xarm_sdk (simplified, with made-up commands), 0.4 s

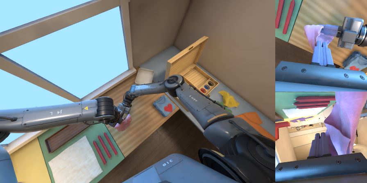R 348 78 174, -58 75 -31, -79 -61 0, 2. L 332 62 280, 0 0 -100, 54 -84 0, 2. Base. Head -25 67. Camera 213 -24 916, 36 -17 -92, -42 -91 0
right.set_servo_cartesian([347.7, 77.9, 173.8, 179.4, 71.8, -52.7])
right.set_gripper_position(17)
left.set_servo_cartesian([332.5, 62.5, 280.5, -179.9, -0.2, 33.0])
left.set_gripper_position(20)
base.move(0.0, 0.0, 0.0)
head.move(-24.6, 66.6)

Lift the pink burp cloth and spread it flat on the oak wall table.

right.set_servo_cartesian([351.6, 67.8, 177.2, 179.6, 70.2, -53.3])
right.set_gripper_position(0)
left.set_servo_cartesian([332.5, 62.4, 280.6, -179.9, -0.2, 32.9])
left.set_gripper_position(0)
base.move(0.0, -0.1, 0.0)
